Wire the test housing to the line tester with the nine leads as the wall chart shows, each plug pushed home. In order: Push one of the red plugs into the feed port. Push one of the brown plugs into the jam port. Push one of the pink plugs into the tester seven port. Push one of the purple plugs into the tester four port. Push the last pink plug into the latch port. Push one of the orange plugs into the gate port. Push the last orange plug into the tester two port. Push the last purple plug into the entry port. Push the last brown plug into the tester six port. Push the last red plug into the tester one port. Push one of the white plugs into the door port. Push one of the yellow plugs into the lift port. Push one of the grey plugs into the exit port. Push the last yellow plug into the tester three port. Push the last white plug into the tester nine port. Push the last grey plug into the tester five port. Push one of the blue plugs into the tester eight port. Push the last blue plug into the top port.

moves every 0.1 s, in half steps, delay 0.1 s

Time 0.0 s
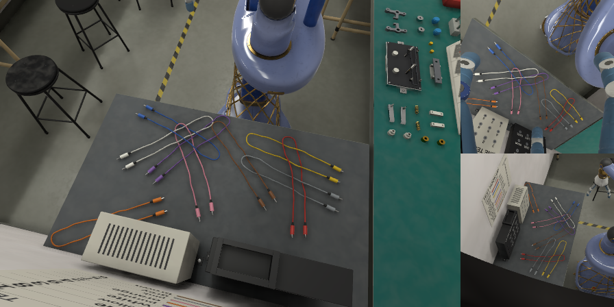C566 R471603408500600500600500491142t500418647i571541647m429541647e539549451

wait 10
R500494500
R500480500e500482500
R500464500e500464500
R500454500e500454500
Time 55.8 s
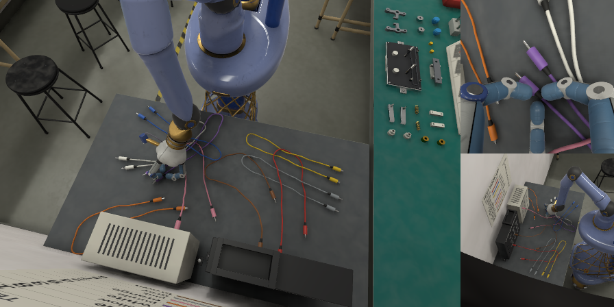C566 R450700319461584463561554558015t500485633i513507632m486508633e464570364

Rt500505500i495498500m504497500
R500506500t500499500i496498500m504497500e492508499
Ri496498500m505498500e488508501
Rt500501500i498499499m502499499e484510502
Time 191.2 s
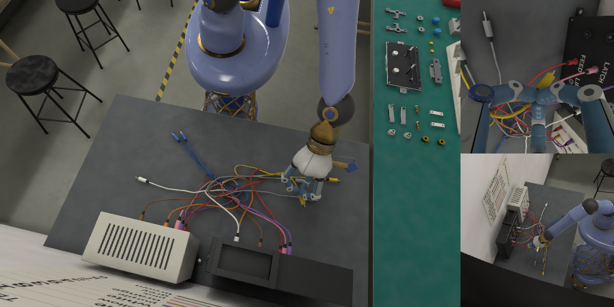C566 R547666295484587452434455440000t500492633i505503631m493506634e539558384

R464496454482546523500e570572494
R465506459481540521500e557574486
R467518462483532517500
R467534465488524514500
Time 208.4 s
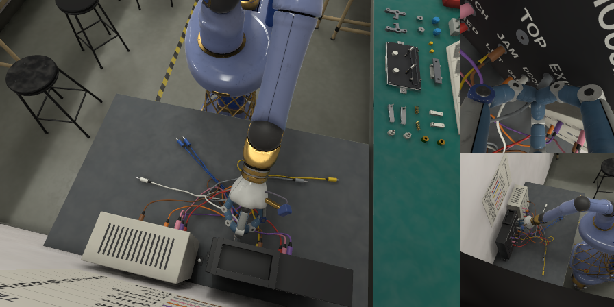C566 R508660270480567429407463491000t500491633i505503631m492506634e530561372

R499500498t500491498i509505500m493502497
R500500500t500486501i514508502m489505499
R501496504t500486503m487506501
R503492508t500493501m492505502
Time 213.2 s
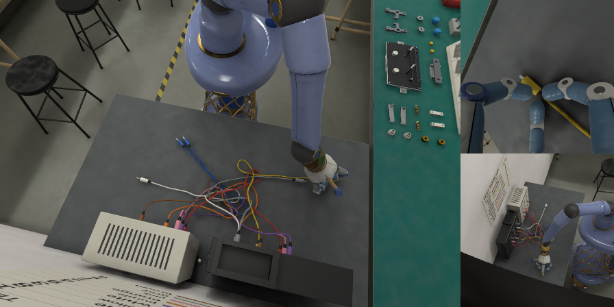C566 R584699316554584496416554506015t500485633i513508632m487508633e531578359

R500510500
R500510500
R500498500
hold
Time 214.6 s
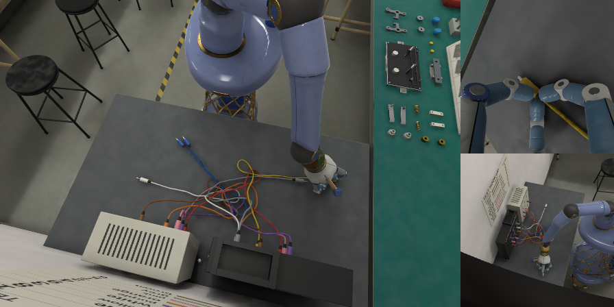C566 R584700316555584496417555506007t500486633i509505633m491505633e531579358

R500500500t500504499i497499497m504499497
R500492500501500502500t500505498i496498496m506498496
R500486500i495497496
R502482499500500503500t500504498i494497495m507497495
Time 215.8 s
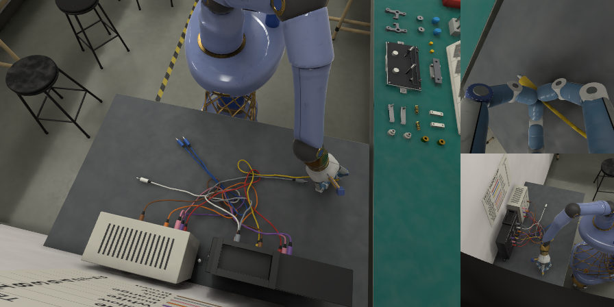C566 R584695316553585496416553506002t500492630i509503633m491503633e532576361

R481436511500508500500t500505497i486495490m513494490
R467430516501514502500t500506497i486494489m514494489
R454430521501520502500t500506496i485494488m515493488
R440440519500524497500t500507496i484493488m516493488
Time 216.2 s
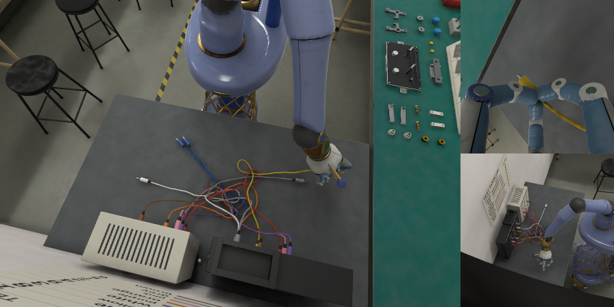C566 R580683318553585492416553512001t500492630i509503633m491503633e528564368

R428452513501526494500i484493487m516493487
R416466504501530494500t500508495i483493486m517492486e454460529
R408476500500532493500t500509494i482492485m518492485e456468525
R399484494500534490500
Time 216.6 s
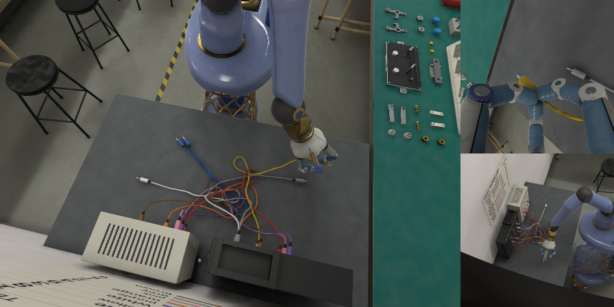C566 R565672321553583481422556528001t500493630i509503633m492503633e518553376

R394492491502536489500i481491483m519491483
R390496489501536487500i482492485m518492485
R392496487501536487500t500507496i484493487m516492487
R393496486503536488500i484493488m516493488
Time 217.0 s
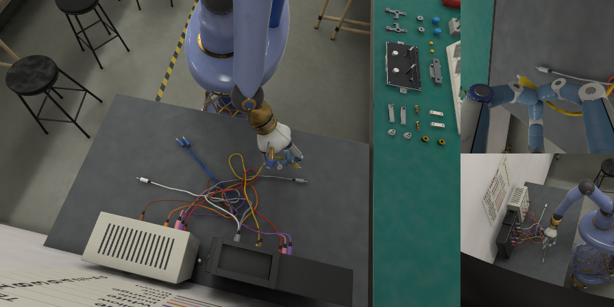C566 R542669319553578467438563547001t500493630i509503633m492503633e508549378

R393496486503538488500
R391494486503538488500
R392494485505536486500
R393494486505536486500
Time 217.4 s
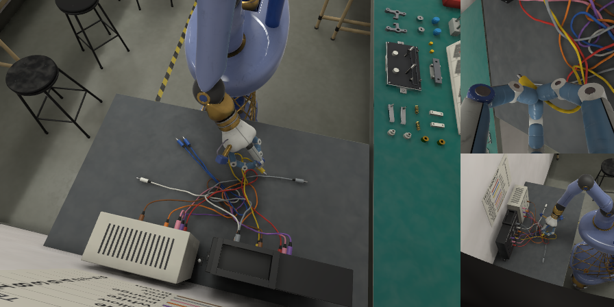C566 R519668315550573454459567562001t500493631i509503634m492503634e499548378

R393496486505536486500
R393494486505536486500e466508490
R394494483507536485500e469508491
R395494485508536487500t500508495i483493486m517492486
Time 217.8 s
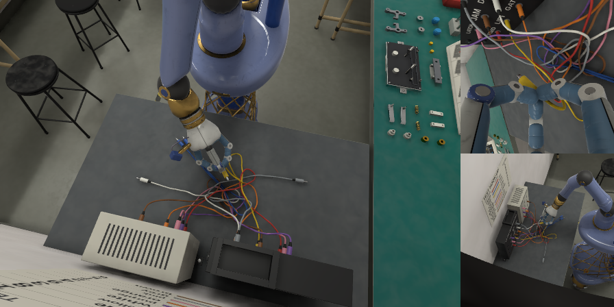C566 R492666312543570443488567573001t500493631i509503634m492503634e488550376

R392494485508536487500t500509494i481492484m519491484
R392492485508536487500t500511492i480491482m520490482
R395494485509536486500i479490481m521490481
R397496484511534487500
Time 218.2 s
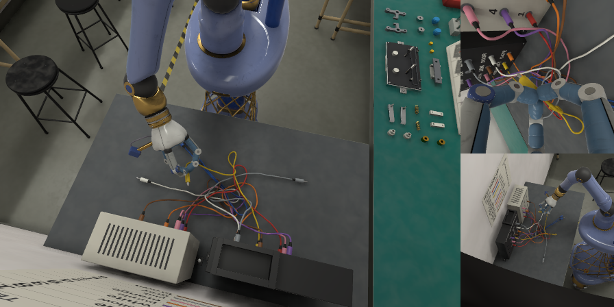C566 R472665309536570438512563577001t500493631i509503634m492503634e482552375

R401500483509532489500
R419510480509528491500
R436522477509522491500
R458536473505516494500
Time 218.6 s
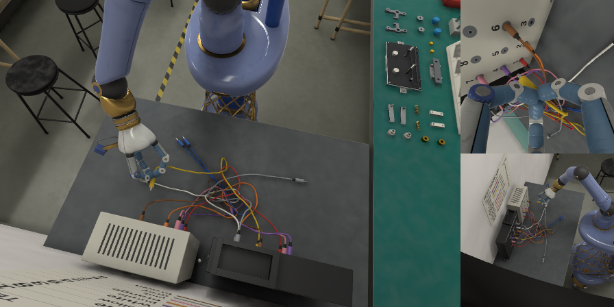C566 R451665306528571436536554576000t500493631i509503634m492503634e475556372

R476548470502512496500e487542462
R495560469
R508566467
R514562468
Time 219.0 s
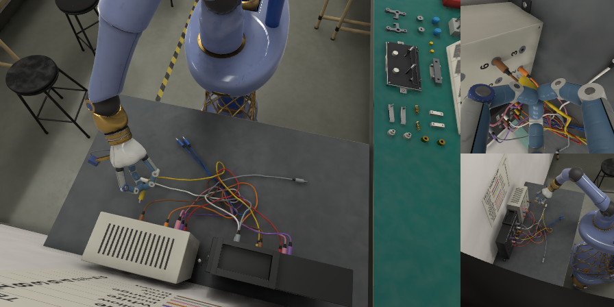C566 R445676299526572436544550574000t500493631i509503634m492503634e471566364

R516554468
R514542475
R511528482
R506512491t500510493i481491483m519491483
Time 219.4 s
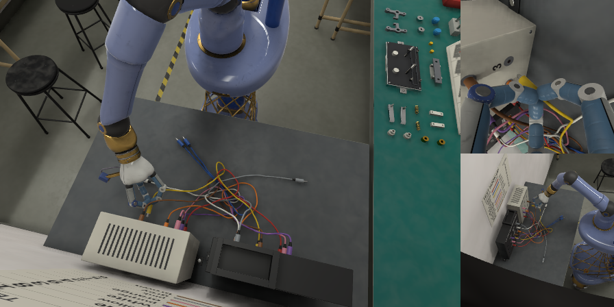C566 R447687293525572436544551574000t500493631i509503634m492503634e469575357

Rt500507495i484493487m516492487
hold
hold
R497498485498504501500
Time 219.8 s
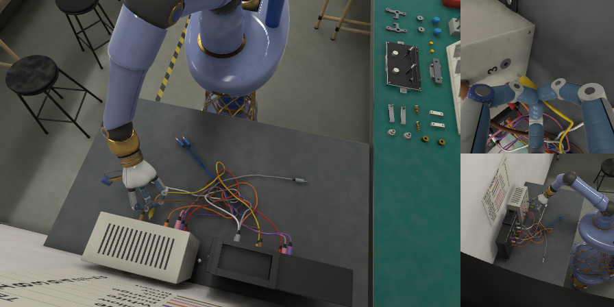C566 R448689291525572435544551574000t500493631i509503634m492503634e470576356

R492498476494508502500
R495500479
R497500490
R497498492
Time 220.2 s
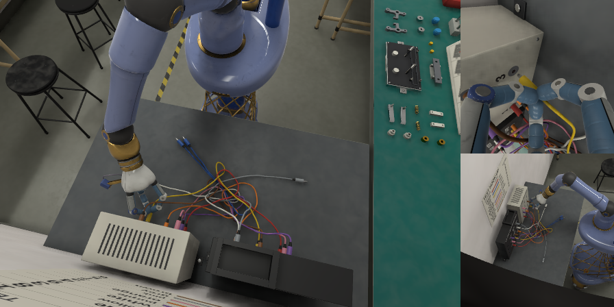C566 R447689288522571433546553571000t500493631i509503634m492503634e470577356

R498498494
R498500494
R499500491
R499500491
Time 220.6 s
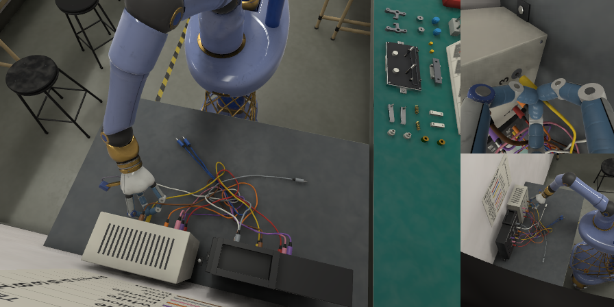C566 R446689286522571433546553571000t500493631i509503634m492503634e470578355

R498500494
R498500494t500509494i482492485m518491485
Rt500510493i481491483m520490483
Rt500511492i479490481m521489481
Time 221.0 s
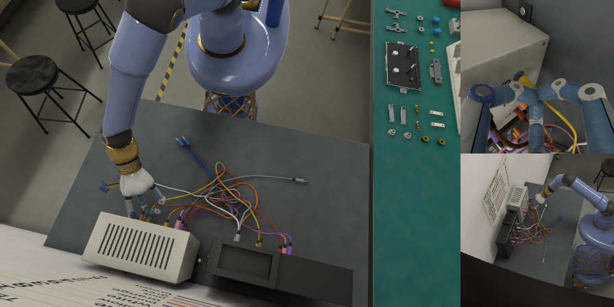C566 R446689285522571433546553571000t500494631i509503634m492503634e469578355

hold
R499500498498502501500
R500500497491504501500
R502500496482508503500
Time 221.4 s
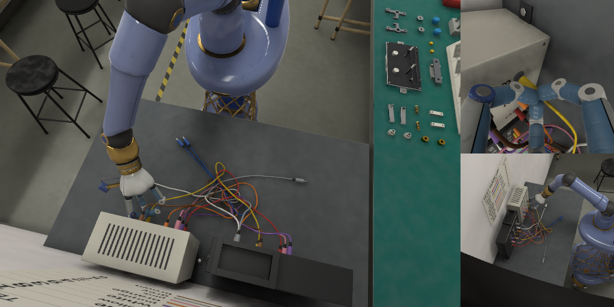C566 R446689285521570432546554570000t500494631i509503634m492503634e469578355

R499500496479510505500
R498500494481510504500
R499500491487506502500
R498498487
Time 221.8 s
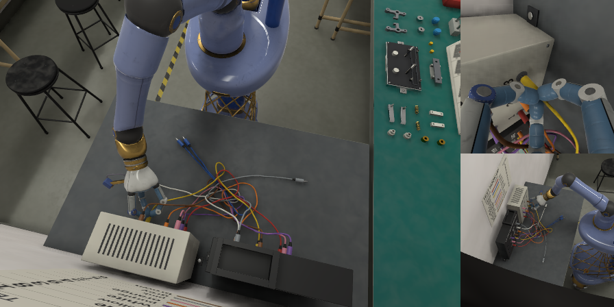C566 R446689285515561422549564559000t500494631i509504634m492504634e469579355

R495498484
R497498482
hold
R499498488498502501500
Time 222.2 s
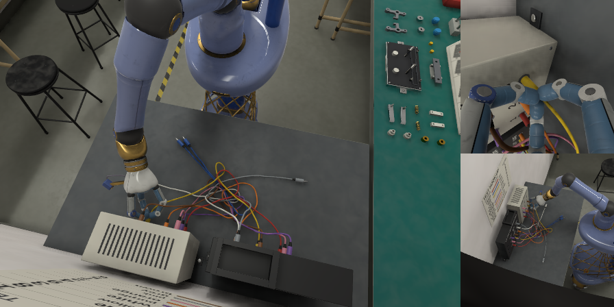C566 R446689283514560421549565558000t500494631i508504634m492504634e469580354

Re508504494
hold
hold
R500498493
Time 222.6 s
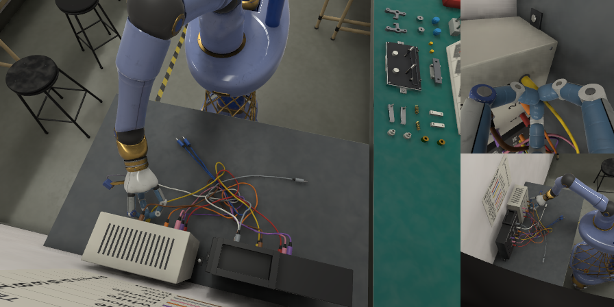C566 R446689283514560421549565558000t500494631i508504634m492504634e470580354

R499498496t500504495i486493486m514492486
R499500498t500492501i499501495m500500495
R500498500t500485502i509506498m490506498
R500496503t500484503i511508499m489508499
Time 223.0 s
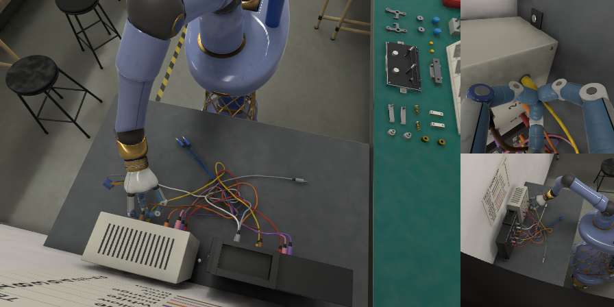C566 R445689283514560421549565558003t500491630i509504632m491504632e470580354

R500494507t500490502i512508501m489508501
R498492511i506504501m495504501
R496488515i502501501m498501501
R495480524i499500501
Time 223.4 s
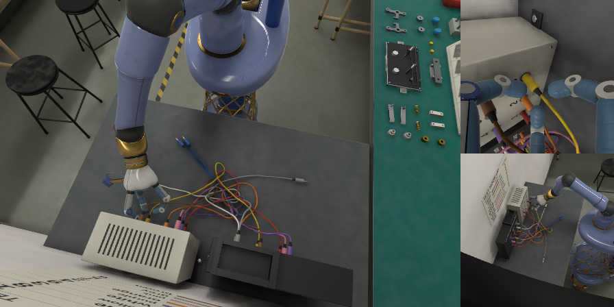C566 R445687285513559421549566557030t500478633i520512632m480512632e469578355

R496474532t500505499i498499500m502499500
R494462536t500506500i496497500m504497500
R491448539500498500500t500505500i496497500m504497500
R489438540t500503500i496497500m504497500
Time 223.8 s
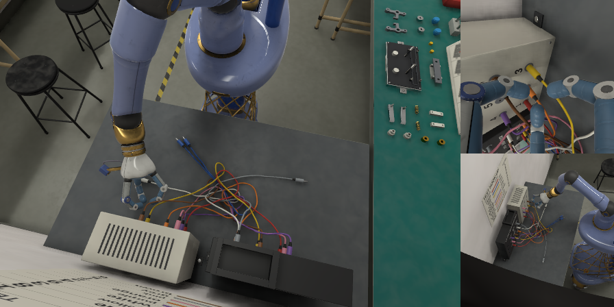C566 R444680292513559421549566557023t500482633i518510633m483510633e469573359

R488436538502500499500t500503500i495498500m504498500
R488436534506506501500t500504500i495498500m505498500e522444543
R490440530511512502500t500504500i495498500m505498500
R496452525517520503500t500504500i496497500m504497500
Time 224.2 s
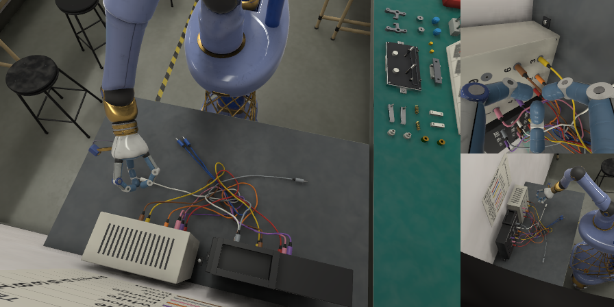C566 R441666301509562422551564558011t500487633i512507633m488507633e474558370

R498464521522528506500t500504500i496497500m504497500
R500476517528536507500t500505500i496497500m504497500
R502488513530544508500t500505500i495497500m505498500
R503498510533550508500t500505500i495497500m505498500
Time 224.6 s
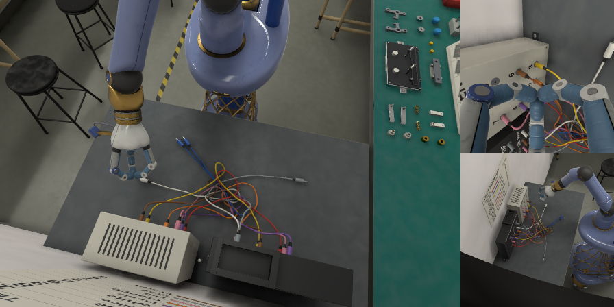C566 R441661305492574433561557555002t500492633i508504633m492504633e481550377

R504504509533554508500t500503498i496498497m504498497
R503504508529556509500t500503497i495497496m505497496
R500506507526556508500t500504497m505497496
R504508509525556507500
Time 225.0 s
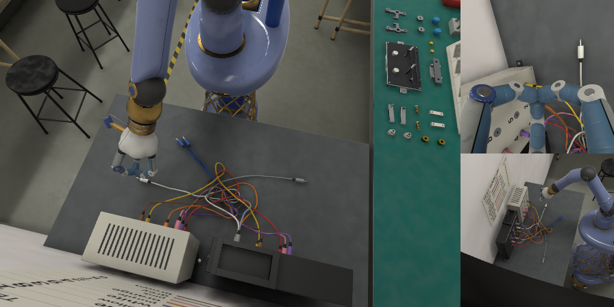C566 R440662308467585458578550539000t500493633i507504634m493504633e484547381

R507512510522558506500
R507512510518558507500
R504512509515558507500
R503516508512556506500
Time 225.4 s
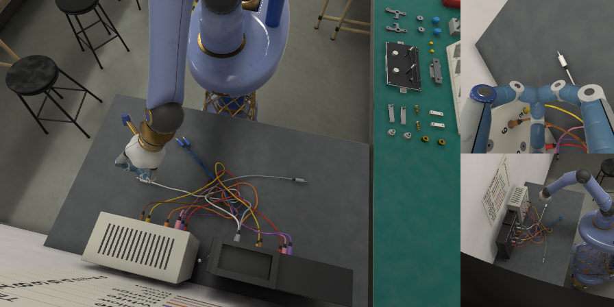C566 R441665311451587492587550506000t500493633i507504634m493504633e485553372

R502522506509550506500
R502532506506542505500t500503498i495498497
R499542506504534505500
R501556504501522504500
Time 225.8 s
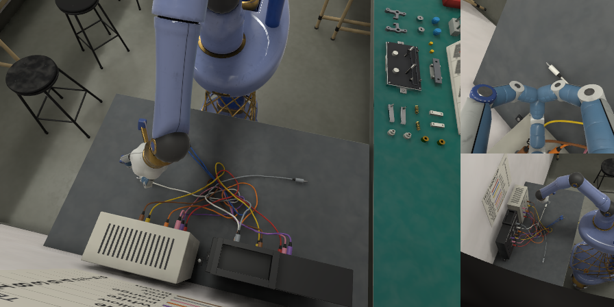C566 R441670313449585511584552483000t500493633i507504634m493504633e486560365

R501568502t500502498i496498497
R498576501500502500500t500500499i498500498m502499498
R498576501t500494500i503503499m497502499
R500566500t500491500i507505499m494504499
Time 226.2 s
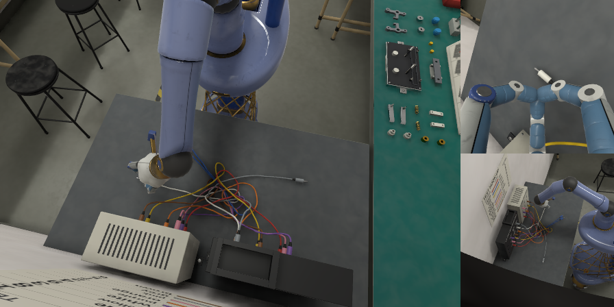C566 R441685313449585515582553478000t500492633i507504633m493504633e486569356

R501550502m494504500
R501526502
Ri502501500m498501500
R500500500
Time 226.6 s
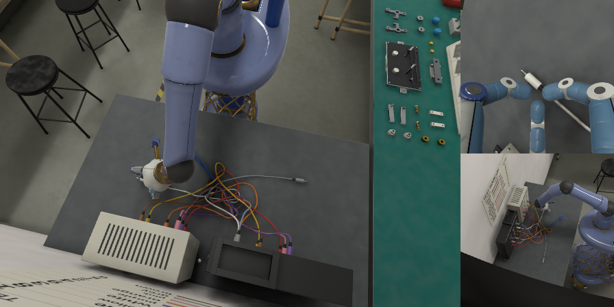C566 R441694313449585515582553478016t500484633i513509633m487508633e486577352

Rt500501500i500499500
hold
R498502501
R496508501501500502500
R494510502
R494510502500502503500
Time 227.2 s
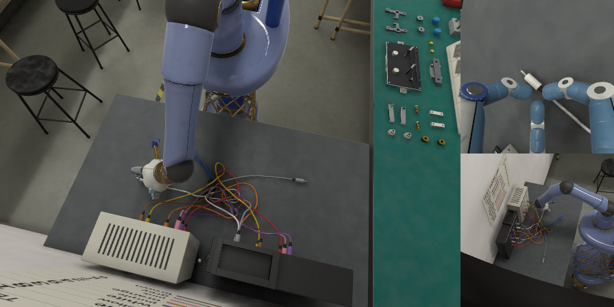C566 R440695313449584515582554478015t500485633i513508632m487508632e486577351

R494510502
R496510501
R496508501
R496508501
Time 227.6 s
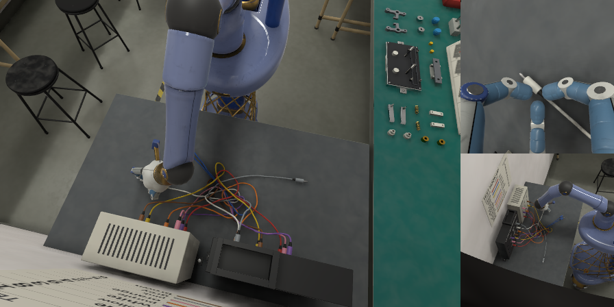C566 R439697314448584515581554477015t500485633i513508632m487508632e487579350

R498510501
R500512500
R500510500
R500510500
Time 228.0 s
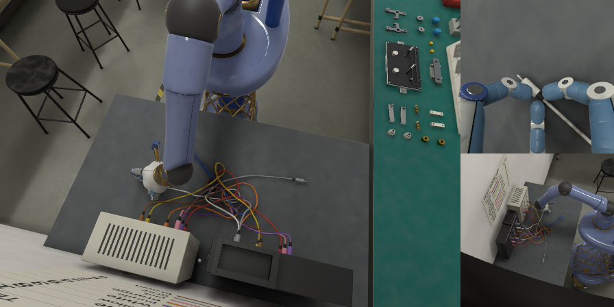C566 R439699314448584515581554477015t500485633i513508632m487508632e486581349

R500510500
R498498501
hold
Rm499501501
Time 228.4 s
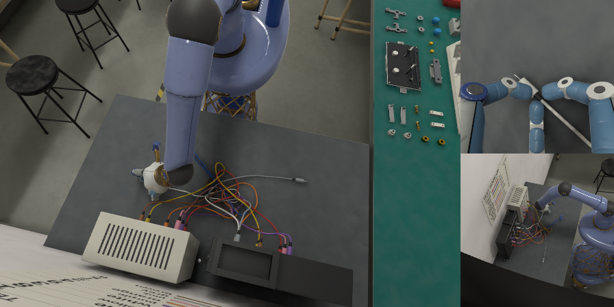C566 R439700314448584515581554477014t500485633i513507632m487507632e486581349

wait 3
R500502500t500504500i497499500m502499500
R500504500t500505500i496498500m504498500
R500504500t500505500i496498500m504498500
Rt500499500i496497500m504498500
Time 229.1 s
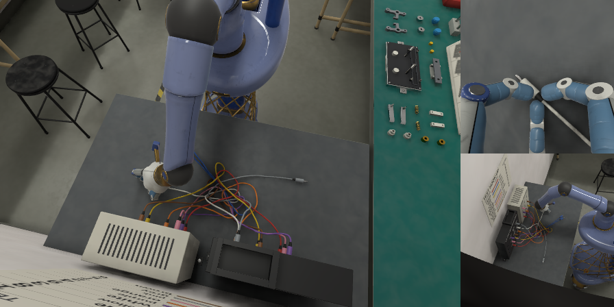C566 R438700314448584515581555477011t500487633i512507633m488507632e486581349

R501506502i496498500m500500499
R501506502i496498500
R501500502i496498500
R500492500t500501500i499499499m502500500
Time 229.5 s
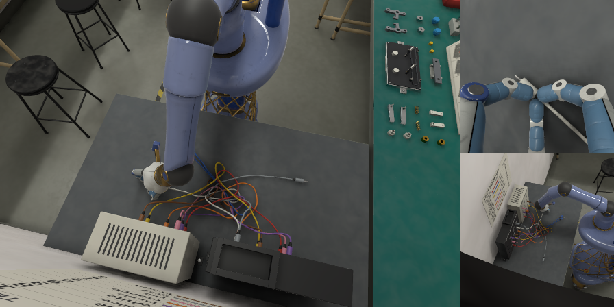C566 R439700314447584515581555477008t500486632i507504633m489505632e486582349

R498484501500500497500t500503499i497498497m505498498
R498480501t500504497i495497495m507497496
R500486500t500502499i497499497m504498498
Rt500502499i495499496m505498497
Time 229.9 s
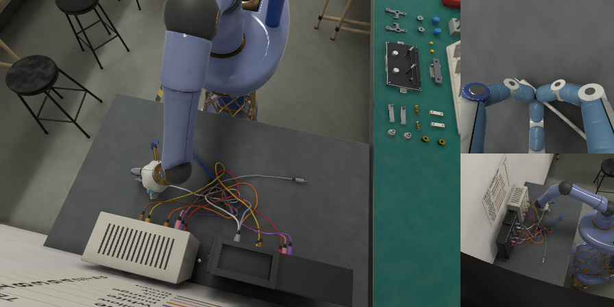C566 R438698314449584515581554477005t500488632i507503633m489505632e486579350

Ri494498496m506498497
Rt500502499
Rm506498497
R500498500t500502499i492498495m507497496
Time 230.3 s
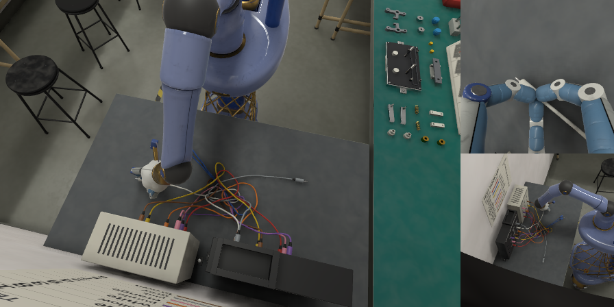C566 R439697314449584515581554477004t500490631i508502633m490504632e485579350

R500482500t500505497i488495491m511495492
R500464500t500506497i487495491m512495492
R498448501i486495490m513495491
R498438501499500498500t500506496i486494489m513494490
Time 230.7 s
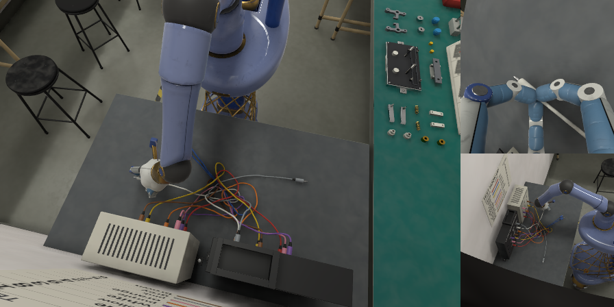C566 R439693314448584515581554477002t500491630i507502633m490504632e485576352

R500432500t500507496i485493488m514494489
R500430500i484493487m515493488
R500436500501496502500t500508495m516493488
R502442496501490502500i483492486m516492487
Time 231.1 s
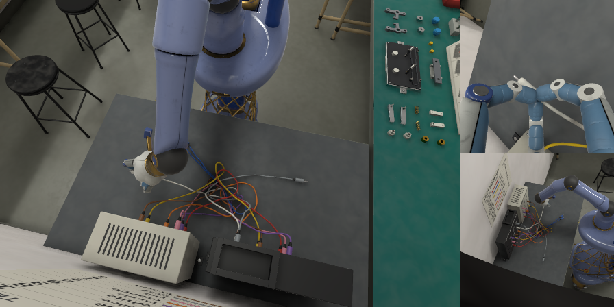C566 R439679314449585514582553477002t500492630i507502633m490504633e485567359

R505450494500482500500t500509494i482491485m517492486
R505460494500472500500i481491484m518492485
R507470492501462502500t500510493i480491483m518491484
R509476489501454502500i480490482m519491484
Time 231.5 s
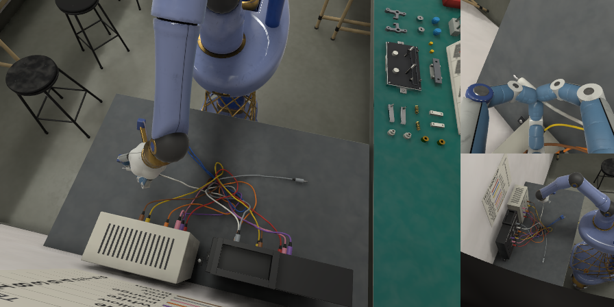C566 R439667312447584505584554491001t500492630i507502634m491504633e487558367

R512482486500448500500t500511493m520491483
R512486486498446501500
R511486487498446501500
R511486487498444501500t500511492i479489481m520490482
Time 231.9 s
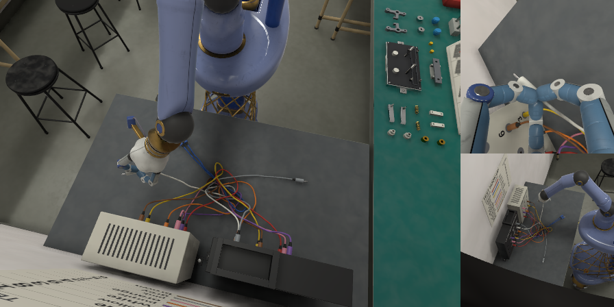C566 R442664309447584487582555519001t500492631i507503634m491503634e487553372

R509486486498444501500
R509486486498446501500
R509488486497446500500
R511488487499444498500
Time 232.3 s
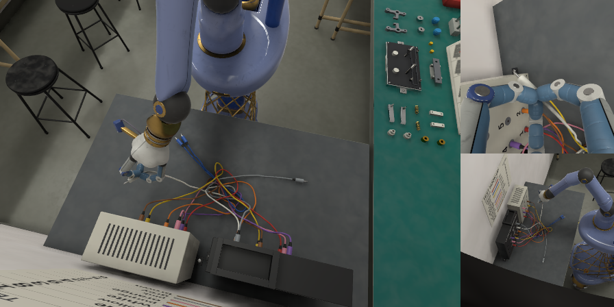C566 R445661305457583464563556553000t500493631i507503634m491503634e487548380

R509486486499444498500
R510488483497446500500
R508490484497448500500e442498525
R506492481499452498500e400508536
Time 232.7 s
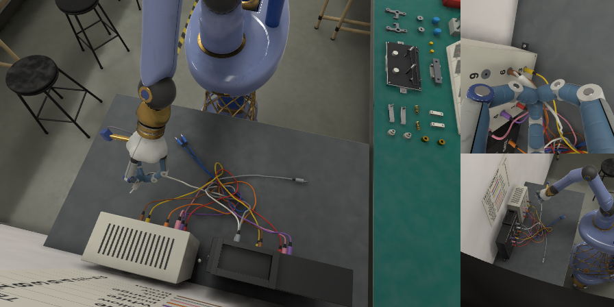C566 R447659302473582450540557572000t500492631i507503634m491503634e483546383

R498496470499464498500e396522524
R495504456499478498500e412534505
R496512454498490497500e436536487
R491512460
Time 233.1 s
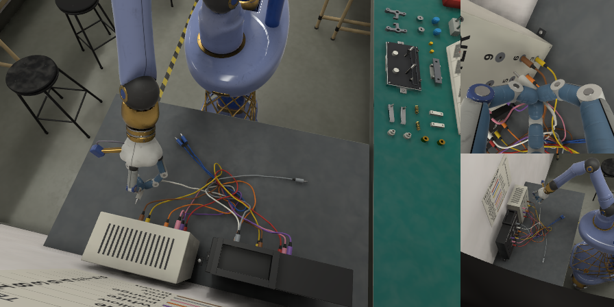C566 R448658295486582445519557580000t500493631i507503634m491503634e464550388

R492508476
hold
hold
hold
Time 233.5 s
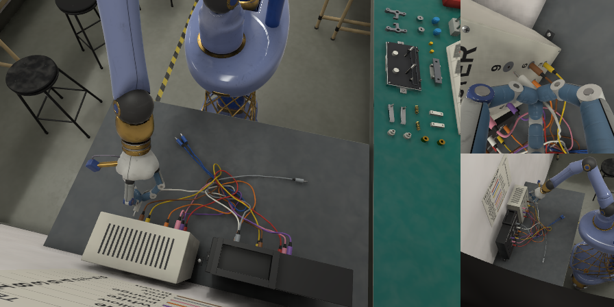C566 R447660290488582444519557580000t500493631i507503634m491503634e459554385

R498500497501498502500
R498498494503496500500
R498498494
R496498495
